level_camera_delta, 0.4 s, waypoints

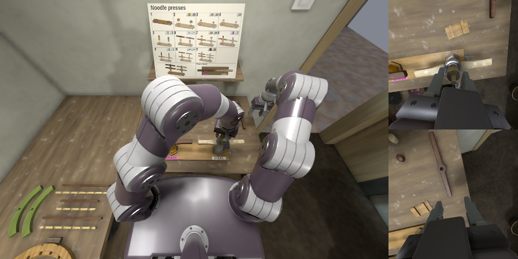R 361 611 510, 2 99 14, 100 0 -9, 53. L 143 573 333, 6 98 16, 94 0 -33, 44. Base. Head 0 57. Camera 759, 0 84 54, 100 0 0

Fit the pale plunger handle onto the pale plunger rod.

R500500500500500500501 L495428503500501500500 B500500500 E499500
